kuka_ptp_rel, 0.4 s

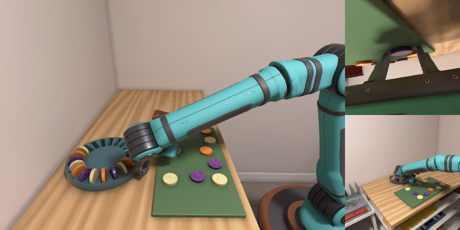R joints -8 18 94 -41 99 129, 733 -56 29, -34 -70 -63, 90 -43 0, 58. Base. Camera 757 515 455, -5 -89 -45, -100 5 1

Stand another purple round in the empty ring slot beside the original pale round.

PTP_REL {A1 -0.06, A2 0.02, A3 0.09, A4 -0.06, A5 0.03, A6 0.06}
GRIP(39.9)
